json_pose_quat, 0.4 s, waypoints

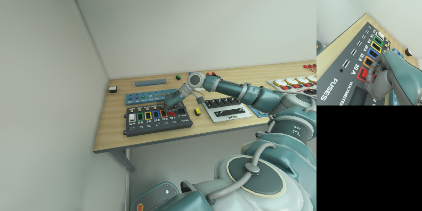R 426 -251 39, 1 2 -100, 26 96 2, 0, tips 18 40 103, 20 50 104, 7 44 70, -10 40 62, -21 39 56. Base. Camera 118 -35 516, 60 -27 -75, -41 -91 0
{"arm": {"position": [0.426, -0.251, 0.039], "rotation": [0.002, 0.132, 0.991, 0.010], "gripper": 0.000, "thumb": [0.018, 0.040, 0.103], "index": [0.020, 0.050, 0.104], "middle": [0.007, 0.044, 0.070], "ring": [-0.010, 0.040, 0.062], "little": [-0.021, 0.039, 0.056]}, "base": [0.000, 0.000, 0.000]}

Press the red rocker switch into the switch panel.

{"arm": {"position": [0.424, -0.253, 0.029], "rotation": [-0.004, 0.129, 0.992, 0.002], "gripper": 0.001, "thumb": [0.018, 0.045, 0.102], "index": [0.020, 0.047, 0.104], "middle": [0.006, 0.044, 0.068], "ring": [-0.010, 0.041, 0.060], "little": [-0.021, 0.039, 0.054]}}
